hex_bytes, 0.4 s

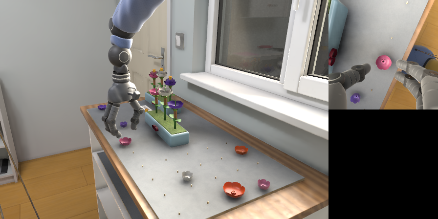R -145 393 862, 1 100 0, -72 1 -69, 56, tips 0 -40 177, 15 38 178, -15 38 178. Base. Camera 469, 0 35 94, 100 0 0

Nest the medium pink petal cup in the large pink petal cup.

80D7EE9C57ED7E7800A22800800800800800800800800800800800800
